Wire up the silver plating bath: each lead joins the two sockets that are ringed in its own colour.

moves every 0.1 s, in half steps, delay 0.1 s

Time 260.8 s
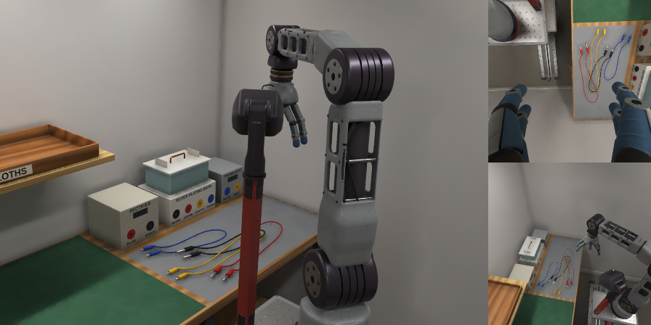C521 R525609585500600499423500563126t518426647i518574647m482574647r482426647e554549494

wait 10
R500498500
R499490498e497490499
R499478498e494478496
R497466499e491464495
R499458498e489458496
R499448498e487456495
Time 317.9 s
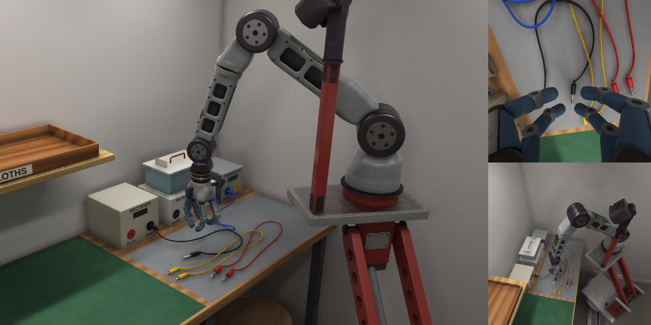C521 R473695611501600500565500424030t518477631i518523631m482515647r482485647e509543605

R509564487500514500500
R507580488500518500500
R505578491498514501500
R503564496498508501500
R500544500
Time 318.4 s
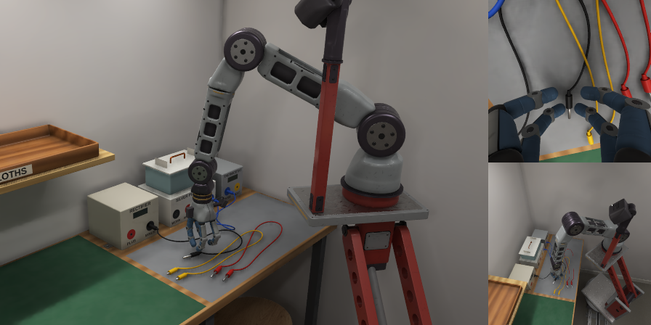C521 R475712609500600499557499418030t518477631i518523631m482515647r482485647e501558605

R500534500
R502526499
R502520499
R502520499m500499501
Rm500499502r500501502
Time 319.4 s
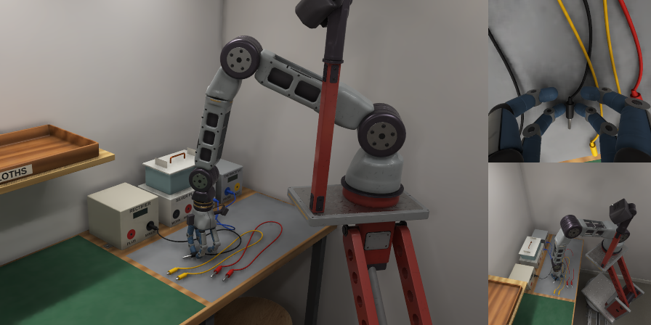C521 R475715609499600499557499418029t518477631i518523631m482514647r482488647e499561606

R500522500
hold
hold
hold
hold
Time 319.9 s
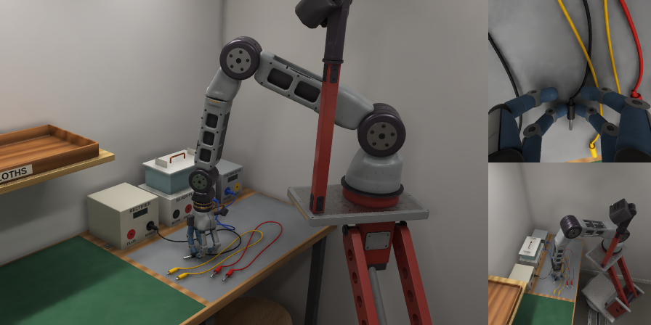C521 R475716609499600498557499418030t518477631i518523631m482514645r482489645e499561606

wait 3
R500508500
R500498500
R498484501
R499466503502502499500r500517492
R501440506502510499500
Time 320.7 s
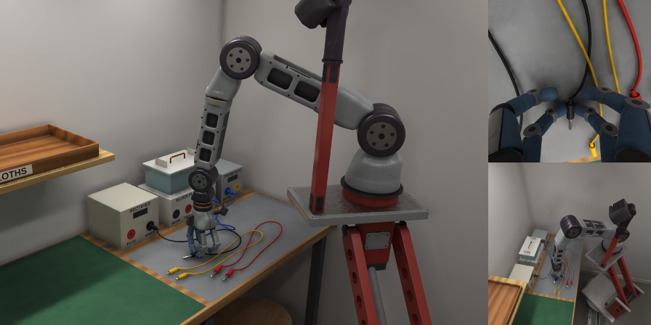C521 R475713609500600499556499417030t518477631i518523631m482513646r482489646e500558605

R503422512502522499500r500518491
R505422520500538500500m500483492
R507434528500552500500
R512452539499560498500
R516466546499562498500
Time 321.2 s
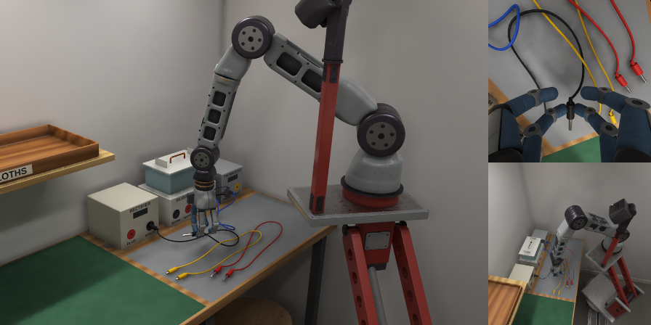C521 R476696614500600500529500404030t518477631i518523631m482513646r482489645e509544608

R517484554500562500500
R514498556500562500500
R507514556500562500500
R496526555501562502500
R484534550503560505500
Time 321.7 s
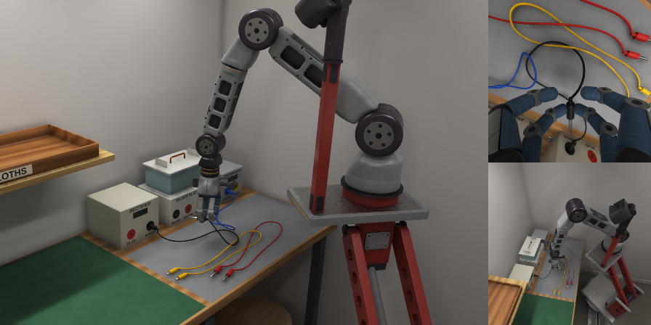C521 R479695627500600499474499403030t518477631i518523631m482513646r482489645e512544618

R475538545503556505500
R465540546503544505500
R458540547504530503500
R462532541503514501500
R469520528
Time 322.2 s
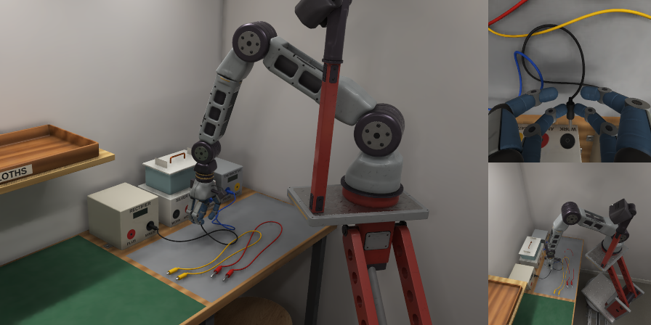C521 R471705640497600503439500421030t518477631i518523631m482513646r482489645e507556625

R483508515501500502500
R494504505
hold
hold
R488500508
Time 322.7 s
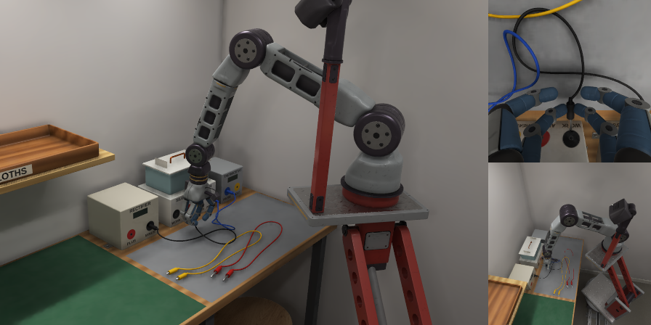C521 R468707642496600503439500421030t518477631i518523631m482513646r482489645e507557626

R478500515
R477500516
R484500512
R489502510
R493500508
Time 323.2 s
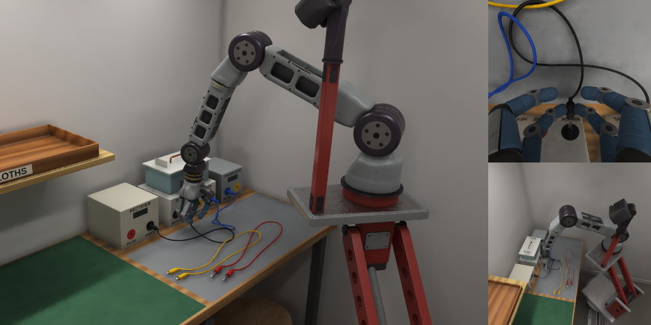C521 R463707645496600503439500421030t518477631i518523631m482513646r482489645e506560627

R494500505
R494498505
R492498506
R491496509
R489498510
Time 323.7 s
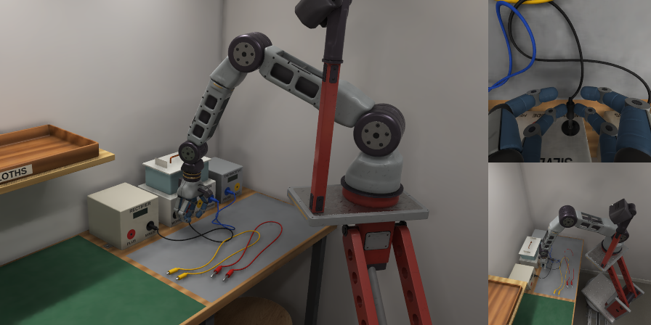C521 R461707647496600503439500421030t518477631i518523631m482513646r482489645e506560627

R489498510
R488498508
R486498509
R490498507
hold
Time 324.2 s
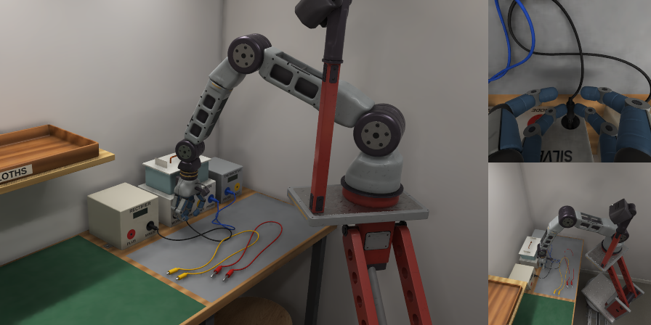C521 R459706649497600503439500421030t518477631i518523631m482513646r482489645e506562628

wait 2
Rm500506500r500492500
Rm500509500r500490499
Rm500511499
Rm500505500r500494500
Rm500498501r500501502
